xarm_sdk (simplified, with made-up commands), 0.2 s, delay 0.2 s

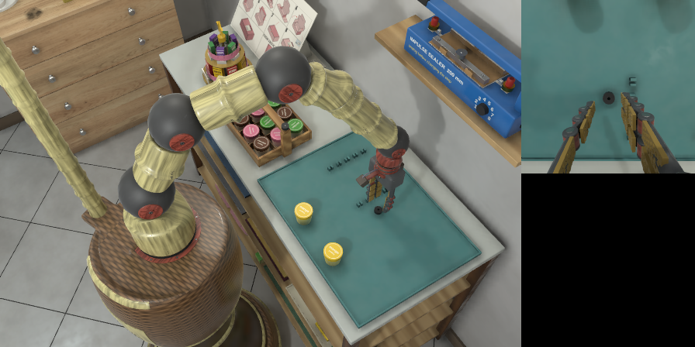R 511 -373 897, 0 0 -100, 37 93 0, 44. Base. Camera -272 -652 2199, 42 40 -82, 60 -80 -8
arm.set_servo_cartesian([510.8, -373.4, 896.7, -179.9, 0.2, 158.3])
arm.set_gripper_position(281)
base.move(0.0, 0.0, 0.0)

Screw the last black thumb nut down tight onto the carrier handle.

arm.set_servo_cartesian([510.6, -372.5, 870.4, -180.0, 0.2, 158.3])
